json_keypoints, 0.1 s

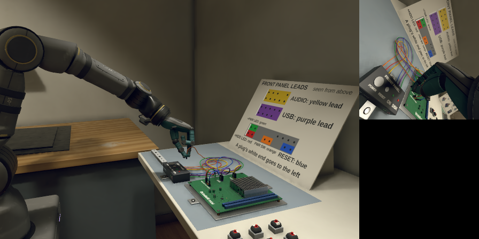R 530 48 854, 6 -38 -92, 99 -10 11, 0, tips 13 33 104, 14 44 105, 6 38 53. Base. Camera 256 -660 1108, 33 92 -20, 94 -34 -2
{"arm": {"points": [523.0, 93.4, 964.7, 520.6, 49.0, 852.9, 540.3, 46.9, 855.0], "thumb": [12.6, 33.4, 104.3], "index": [13.8, 43.6, 105.4], "middle": [5.6, 37.6, 53.0]}, "base": [0.0, 0.0, 0.000]}

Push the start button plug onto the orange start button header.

{"arm": {"points": [536.9, 38.2, 965.4, 534.2, -6.3, 853.5, 553.9, -8.6, 855.7], "thumb": [13.5, 43.6, 100.7], "index": [15.5, 32.7, 101.0], "middle": [5.7, 37.6, 52.9]}}
